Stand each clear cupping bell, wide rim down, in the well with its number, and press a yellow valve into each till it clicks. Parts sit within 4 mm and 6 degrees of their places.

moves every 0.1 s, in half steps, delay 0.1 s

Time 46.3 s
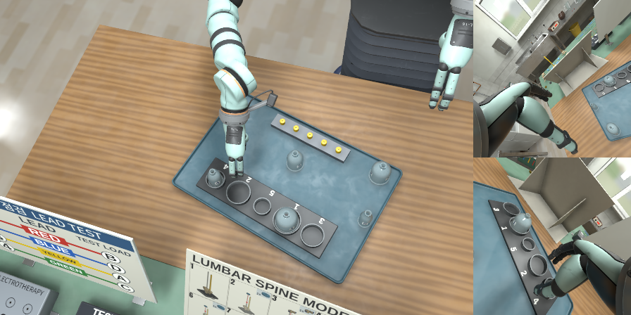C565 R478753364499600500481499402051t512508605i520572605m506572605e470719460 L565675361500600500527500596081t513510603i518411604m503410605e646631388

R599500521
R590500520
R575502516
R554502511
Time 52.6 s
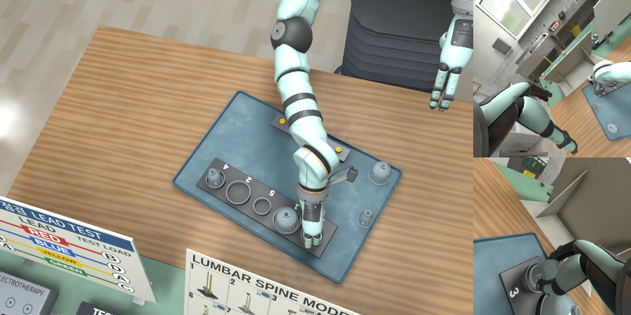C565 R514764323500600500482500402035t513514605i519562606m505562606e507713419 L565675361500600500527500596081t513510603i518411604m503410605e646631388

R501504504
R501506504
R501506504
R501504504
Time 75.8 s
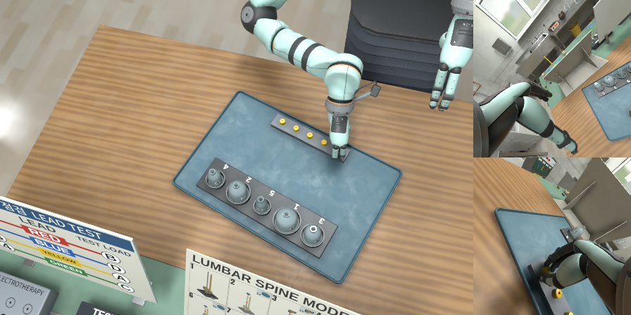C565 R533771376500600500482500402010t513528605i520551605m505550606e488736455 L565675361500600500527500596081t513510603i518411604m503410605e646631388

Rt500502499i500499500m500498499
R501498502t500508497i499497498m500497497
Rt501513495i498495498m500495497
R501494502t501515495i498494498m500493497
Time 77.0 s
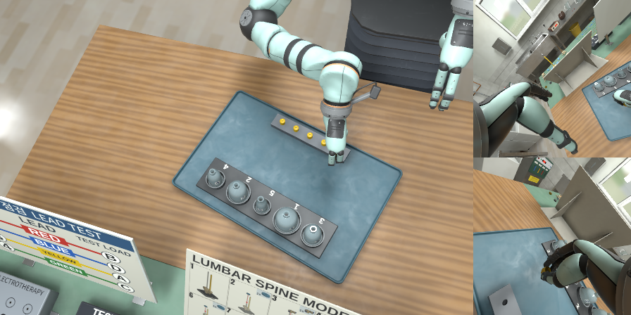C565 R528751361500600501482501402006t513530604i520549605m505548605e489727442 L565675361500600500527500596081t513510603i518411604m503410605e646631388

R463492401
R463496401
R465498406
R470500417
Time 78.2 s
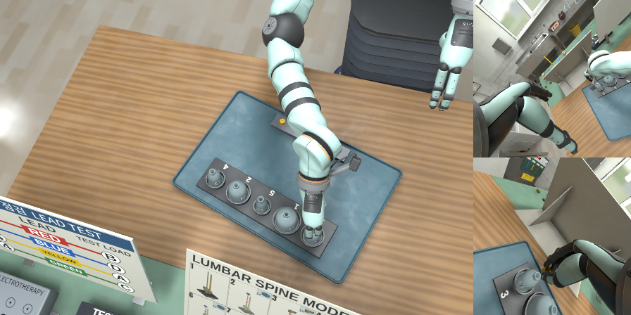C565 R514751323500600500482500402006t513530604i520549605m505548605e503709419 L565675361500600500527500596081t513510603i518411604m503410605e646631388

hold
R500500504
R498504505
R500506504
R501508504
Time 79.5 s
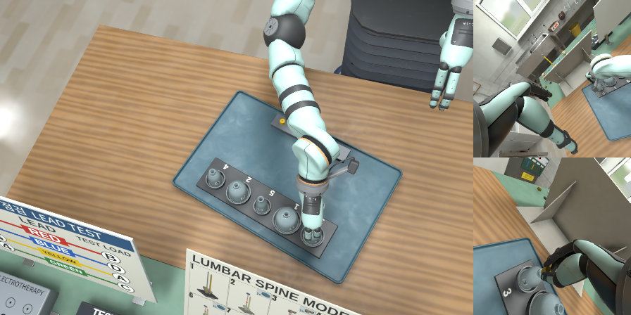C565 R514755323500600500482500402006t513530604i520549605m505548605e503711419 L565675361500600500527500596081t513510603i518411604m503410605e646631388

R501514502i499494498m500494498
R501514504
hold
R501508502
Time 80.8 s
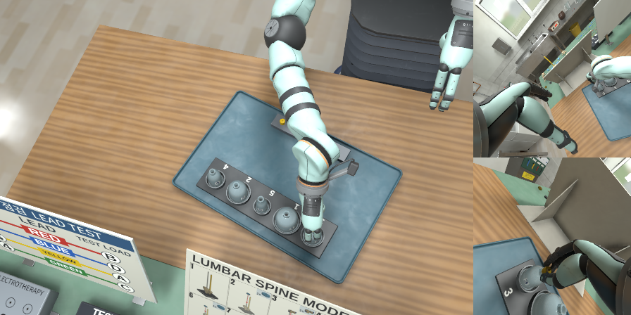C565 R514757323500600500482500402010t513528605i521551605m505550605e504712419 L565675360500600500527500596081t513510603i518411604m503410605e646631388

R501492504m500506500
R501474504i500503500
R501456508
R506450538e464502518
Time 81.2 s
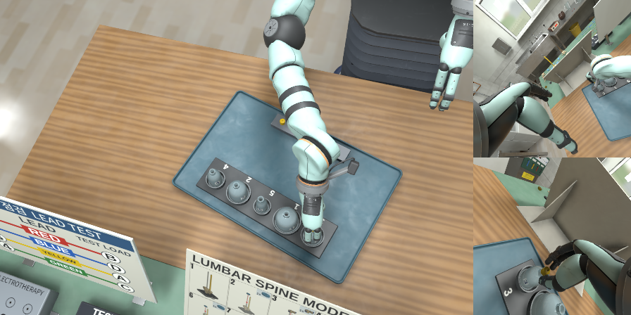C565 R514755323500600500481500402022t513522605i521557605m505556605e503711419 L565675361500600500527500596081t513510603i518411604m503410605e646631388

R515456570i499500500
R518472590
R520488600
R521496601
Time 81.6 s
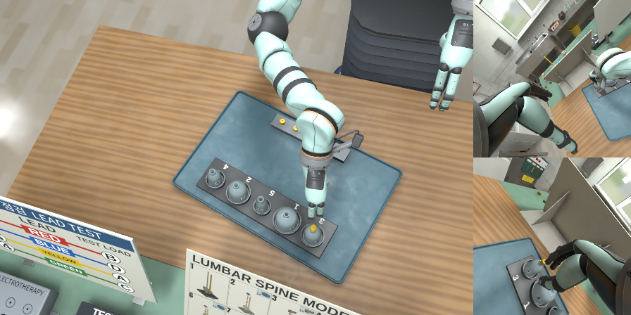C565 R516746336500600499481499402022t513522605i520557605m505557605e493716428 L565675361500600500527500596081t513510603i518411604m503410605e646631388

R521500603
R521504603
R521508601
R522520599e478524558
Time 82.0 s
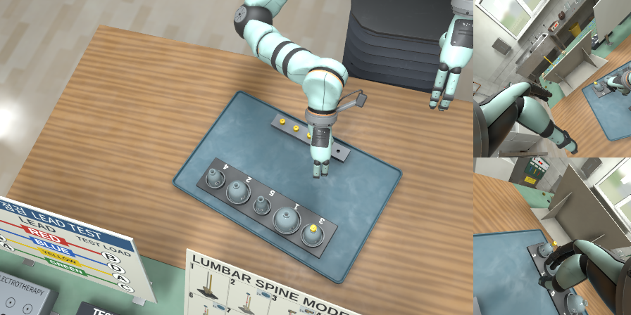C565 R520746359500600499481499402022t513522605i520557605m505557605e485724442 L565675361500600500527500596081t513510603i518411604m503410605e646631388

R519534591
R516548573
R512556553
R508550531
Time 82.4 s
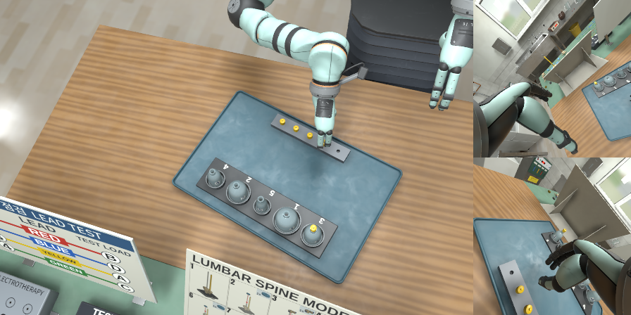C565 R524754378500600499481499402022t513522605i520557605m505557605e481730455 L565675361500600500527500596081t513510603i518411604m503410605e646631388

R503536514
R502520506
R503506501
hold
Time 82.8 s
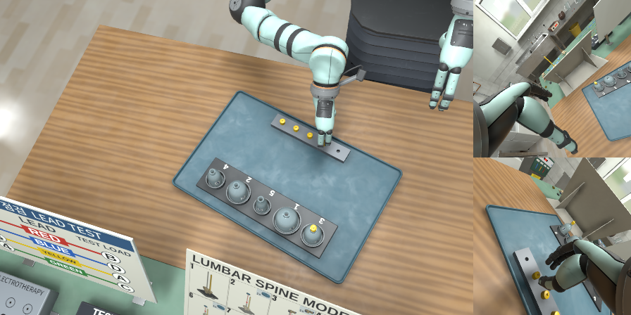C565 R525762382500600500482500402022t513522605i520557605m505557605e482733461 L565675361500600500527500596081t513510603i518411604m503410605e646631388

R501498502
hold
hold
R501512502
R501528502
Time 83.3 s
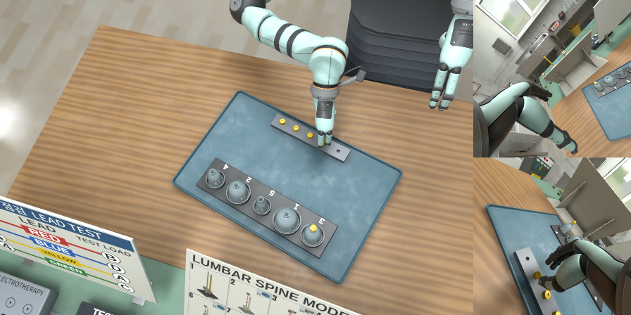C565 R525763382500600500482500402022t513522605i520557605m505557605e482733461 L565675361500600500527500596081t513510603i518411604m503410605e646631388

R503530501
R503524501t500504500i500498501m500497500
R501514502t500506500i500496501m500495500
R501506502t500506500i500495500m500495500
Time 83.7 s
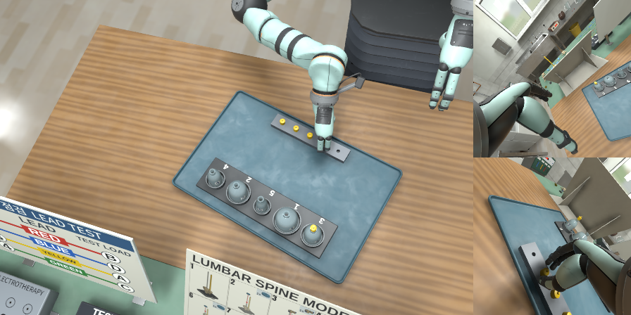C565 R525770382500600500482500402020t513523605i520556606m505555605e483735463 L565675361500600500527500596081t513510603i518411604m503410605e646631388

Rt500506500i500493500m500495500
Rt500505500i500493500m500495500
Rt500505500i500494500m500495500
Rt500503499i500497499m500499499
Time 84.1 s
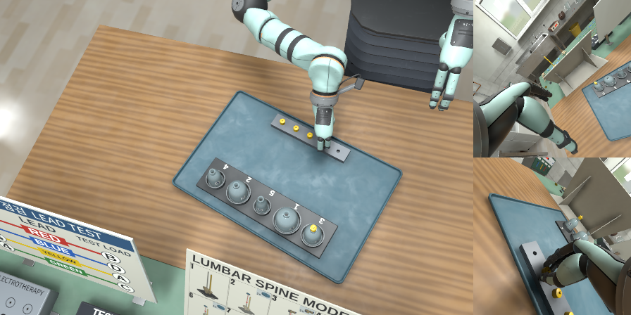C565 R525771382500600500482500402009t513529605i520550606m505550606e483735463 L565675361500600500527500596081t513510603i518411604m503410605e646631388

Rt501508497i499496498m500498498
Rt501514495i499494497m500495497
R501494502t502516494i498492497m500494497
R501474502t502514495
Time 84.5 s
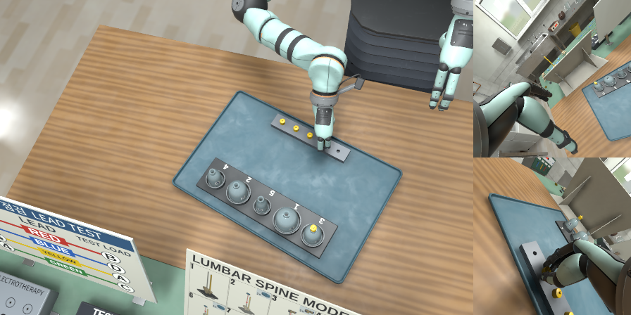C565 R525771382500600500482500402006t512530605i520549606m506549605e483735463 L565675361500600500527500596081t513510603i518411604m503410605e646631388

R499450496m499493497
R492430480
R482418460e487462449
R469428439
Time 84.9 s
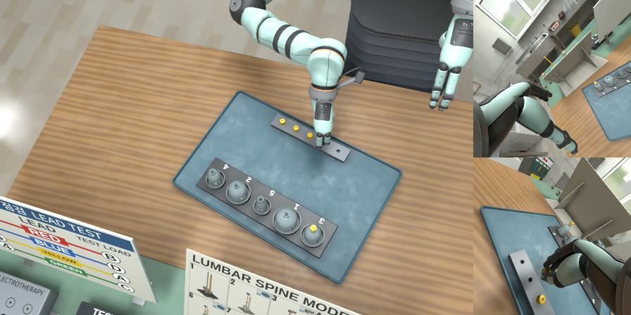C565 R523759379500600500482500402006t512531604i520549606m505549605e482733460 L565675361500600500527500596081t513510603i518411604m503410605e646631388

R458448420
R454468411
R453482409
R453490407
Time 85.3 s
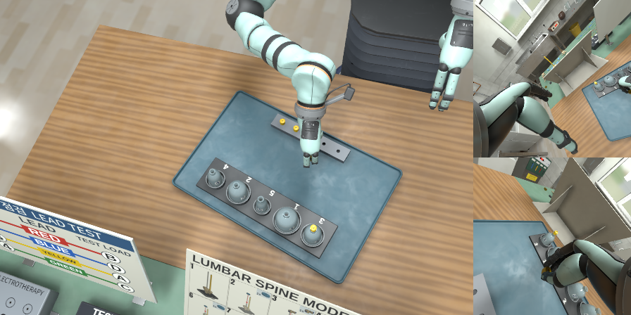C565 R514750360500600501482501402006t512531604i520549606m505549605e481724447 L565675361500600500527500596081t513510603i518411604m503410605e646631388

R453496407
R455498413
R459500424
R470502445
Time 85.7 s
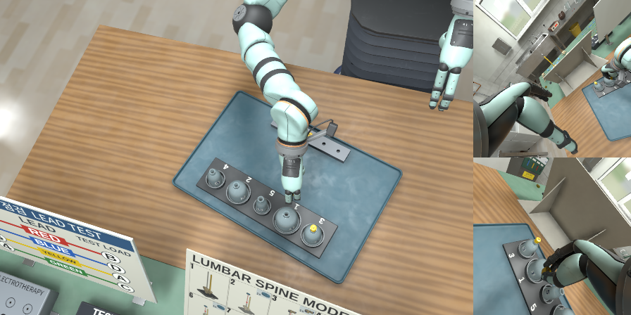C565 R503749340501600501482501402006t513531604i520549606m505549605e486717434 L565675361500600500527500596081t513510603i518411604m503410605e646631388

R482502464
R491502482
R496500495
R500500500
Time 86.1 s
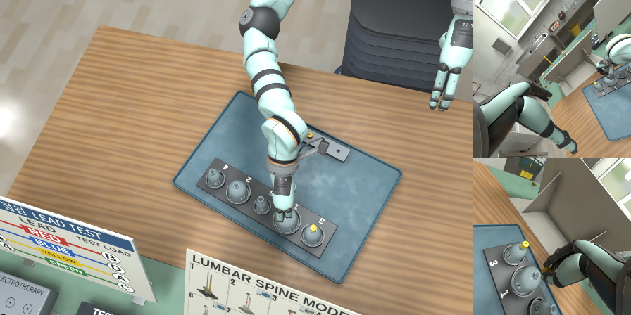C565 R500750333500600501482501402006t513531604i520549606m505549605e490713428 L565675361500600500527500596081t513510603i518411604m503410605e646631388

hold
hold
hold
R501498504
R502502506
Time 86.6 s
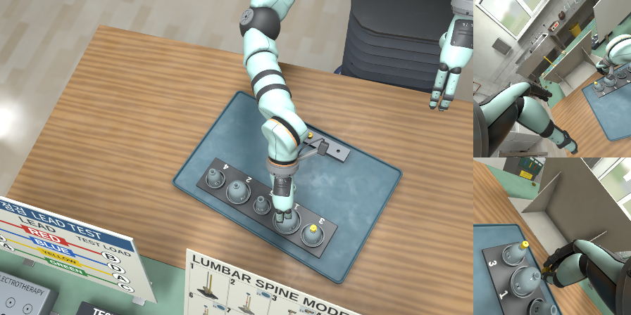C565 R499751332500600500482500402006t513531604i520549606m505549605e490713428 L565675361500600500527500596081t513510603i518411604m503410605e646631388

R502506506
R503508503
R503508501
R501506502
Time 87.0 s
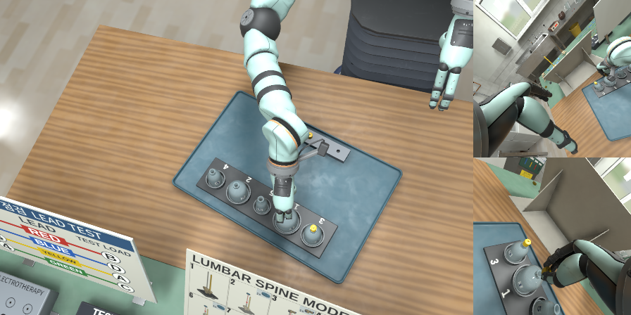C565 R500753333500600500482500402006t513531604i520549606m505549605e490714429 L565675361500600500527500596081t513510603i518411604m503410605e646631388

R501504504
R501504504
R501506502
R501508502
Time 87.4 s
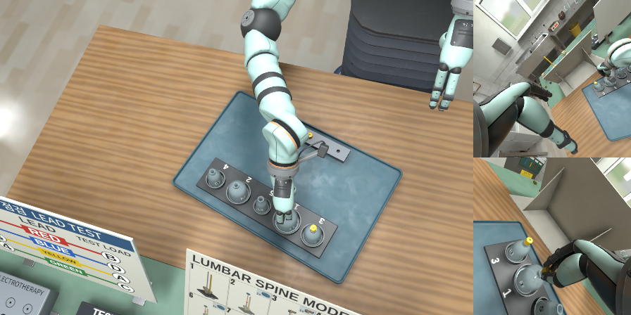C565 R500755333500600500482500402006t513531604i520549606m505549605e491714429 L565675361500600500527500596081t513510603i518411604m503410605e646631388

R501508504
R501510504
R501514504
R501514504i499491497m500494498
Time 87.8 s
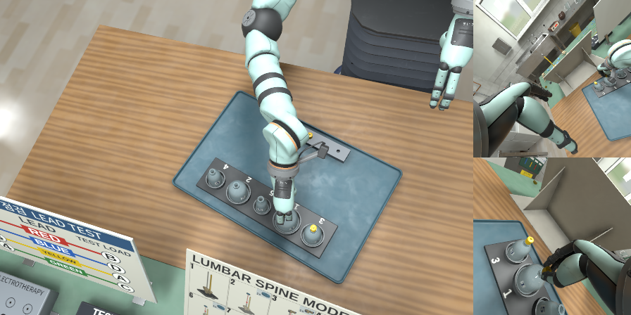C565 R500755332500600499482499402006t513531604i520549606m505549605e491715429 L565675361500600500527500596081t513510603i518411604m503410605e646631388

R500514504
hold
hold
hold
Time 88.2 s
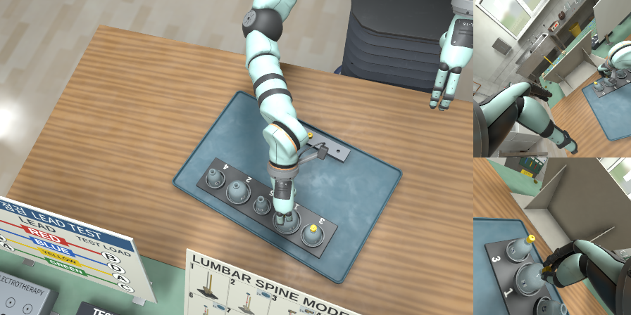C565 R499757333500600499482500402005t513531604i521549606m505549605e491715429 L565675361500600500527500596081t513510603i518411604m503410605e646631388

hold
R501502502t501509497i498494498m500496498
R501498502t500503499i499498499m500499499
Rt500499500i500501500m500501500
R501498504t500499500i500501500m500502500
Rt500499500i500502500m500502500
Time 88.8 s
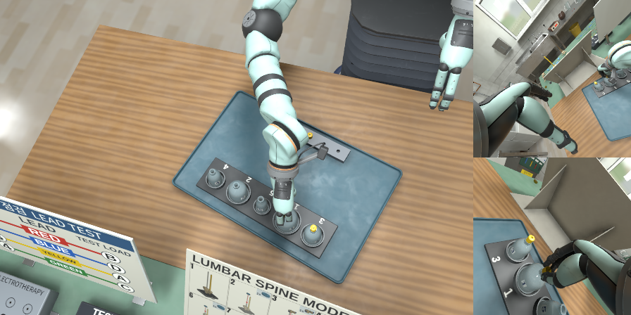C565 R499757332500600500482500402008t512529604i521550606m505549605e491715429 L565675361500600500527500596081t513510603i518411604m503410605e646631388

R501496504t500498500i500503500m500503500
Rt500494500i500507500m500507500
R501492502
R501476502i499504500m500503500
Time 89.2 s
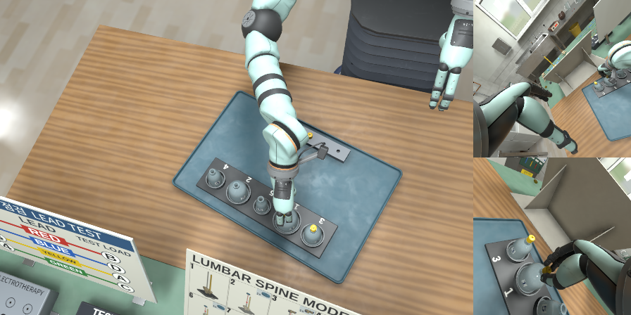C565 R500757333500600500482500402014t512527604i521554606m505553605e491715429 L565675361500600500527500596081t513510603i518411604m503410605e646631388

R503458507
R513450533t501499500i499500499
R523454564
R527470584
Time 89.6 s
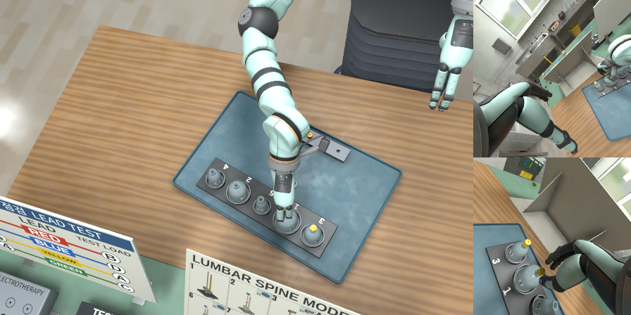C565 R501749336500600500481500402021t512523604i520557605m505557605e488714431 L565675360500600500527500596081t513510603i518411604m503410605e646631388

R529488594
R529496596e464520557
R532500597
R534504596
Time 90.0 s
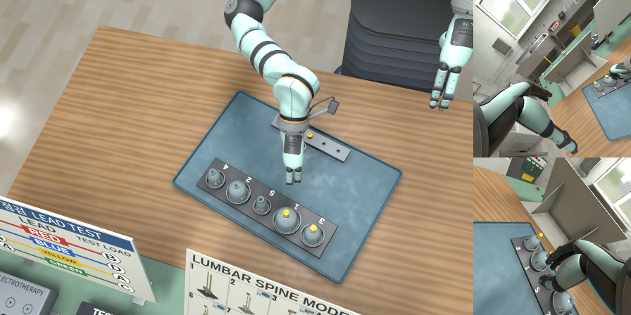C565 R506746355500600499481499402022t513523604i520557605m505556605e479720444 L565675361500600500527500596081t513510603i518411604m503410605e646631388

R533508594
R530520593
R528534588
R523548568
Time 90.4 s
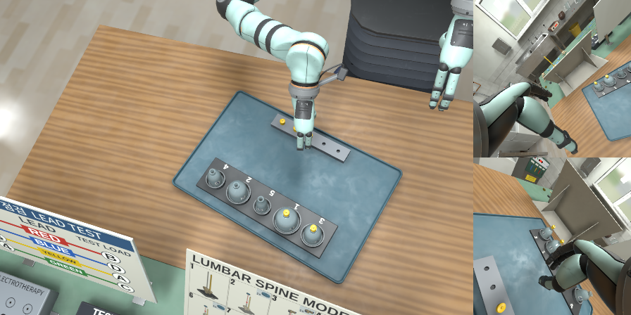C565 R513749376500600499481499402022t513523604i520557605m505556605e474724458 L565675361500600500527500596081t513510603i518411604m503410605e646631388

R516556547
R510550526
R504534511
R504518505
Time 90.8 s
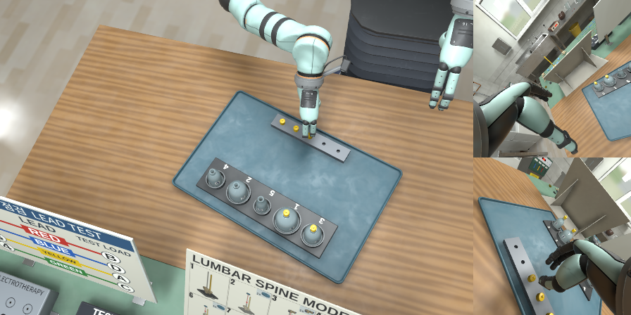C565 R516759387500600500481500402022t513523604i520557605m505556605e475730468 L565675361500600500527500596081t513510603i518411604m503410605e646632388

R503506503
hold
hold
R501514502
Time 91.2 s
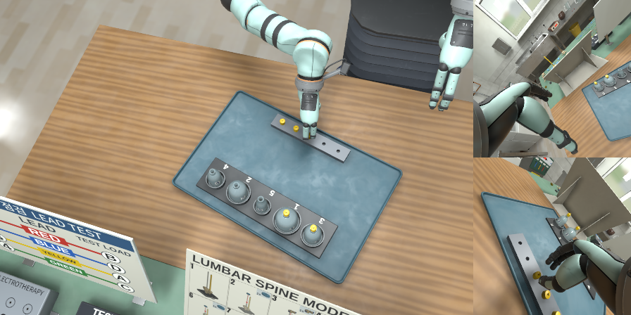C565 R517763387500600500482500402022t513523604i520557605m505556605e476731469 L565675361500600500527500596081t513510603i518411604m503410605e646632388

R501530502
R501530502
R501524502t500503500i500499500m500498500
R503514501t500505500i500497500m500495500
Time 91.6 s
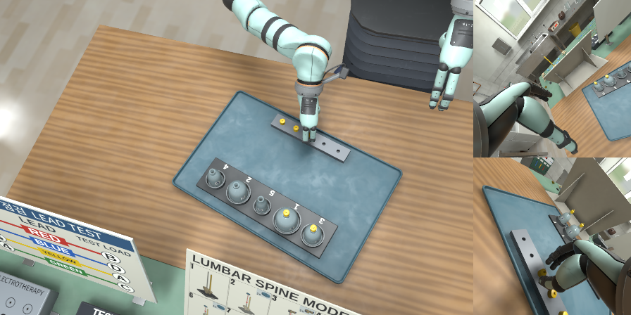C565 R516768387500600500482500402022t513523604i520557605m505556605e477732470 L565675361500600500527500596081t513510603i518411604m503410605e646632388

R503506501
Rt500504500i500497500m500495500
Rt500504500i500497500m500495500
Rt500504500i500497500m500495500
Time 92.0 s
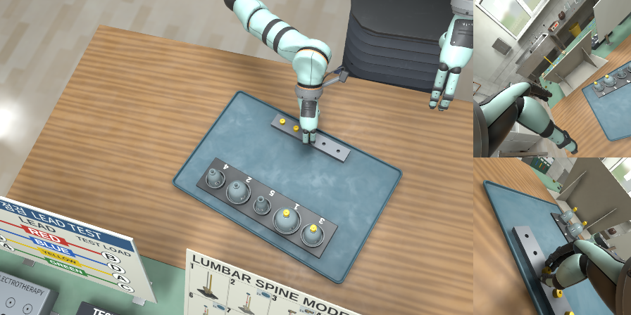C565 R517771387500600500482500402013t513527604i520554605m505551605e477733471 L565675361500600500527500596081t513510603i518411604m503410605e646632388

Rt500499500i500497501m501500500
Ri500496501m500501500
Ri500495500
Ri500493500
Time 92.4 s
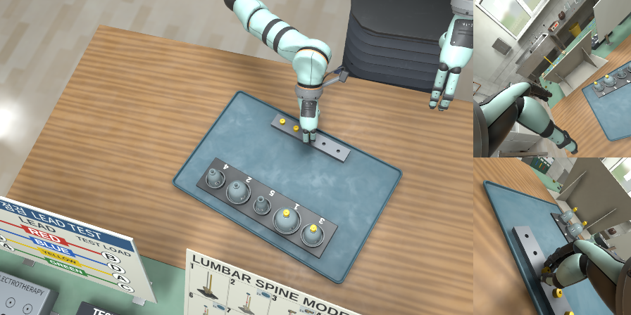C565 R517771387500600500482500402010t513527605i520551606m506550606e477733471 L565675361500600500527500596081t513510603i518411604m503410605e646632388

Rt500504499i500497499m500497499
Rt500509498i499497498m500495498
R501496502t500508498m500496498
R501492502t501508498
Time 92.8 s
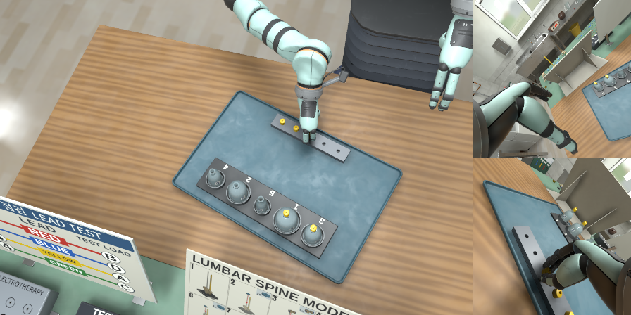C565 R517771387500600500482500402008t513528604i520548606m505549605e477733471 L565675361500600500527500596081t513510603i518411604m503410605e646632388

R502474499t501509497i499496498
R499452496i499495498m500496498
R488430481
R475420465501500502500
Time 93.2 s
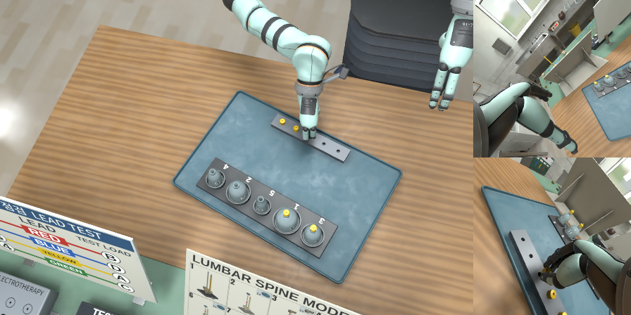C565 R516765387500600500482500402007t513529604i520548605m506549605e476731470 L565675361500600500527500596081t513510603i518411604m503410605e646632388

R463430444
R452448427
R444466417
R441482416t501511497i499494498m499495498
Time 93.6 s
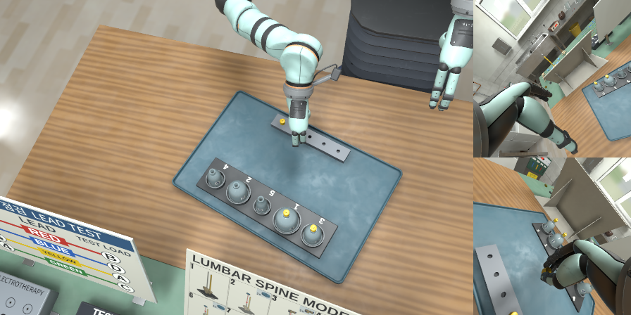C565 R508751375499600501482500402007t513529604i520548605m506549605e473724459 L565675361500600500527500596081t513510603i518411604m503410605e646632388

R440490414t501512496m499494498
R441496416t501513496i499493498
R445498421t501512496m500494497
R451500429
